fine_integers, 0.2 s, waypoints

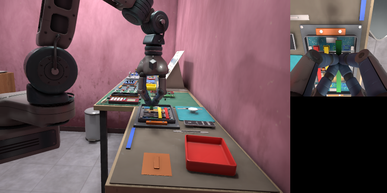R 439 -195 75, 0 0 -100, -3 100 0, 4, tips 0 -11 156, 12 0 156, 0 12 156, -11 0 157. Base. Camera -26 -689 240, 64 74 -21, 76 -65 3
43883,-19492,7476,-409,31395,-19,420,0,-1126,15643,1184,0,15633,0,1194,15649,-1108,0,15672,0,0,0

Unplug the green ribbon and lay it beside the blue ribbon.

39741,-22854,7467,-419,31412,-5,0,0,-281,15209,-151,0,14915,0,-145,14922,257,0,14938,4,0,-4
